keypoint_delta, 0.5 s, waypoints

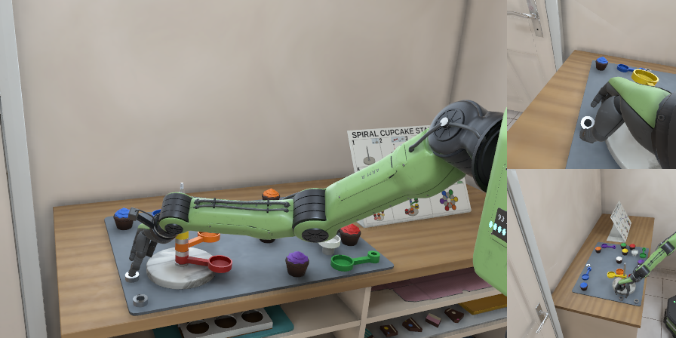R -252 620 1049, -41 91 -9, -21 0 98, 34, tips 15 13 124, 15 80 125, 7 44 74, -10 40 66. Base. Camera 671, 2 34 94, 100 -5 0

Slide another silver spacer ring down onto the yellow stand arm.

R500528502499500508500500485t500508500i500491500m500500500r500500500 B500500500
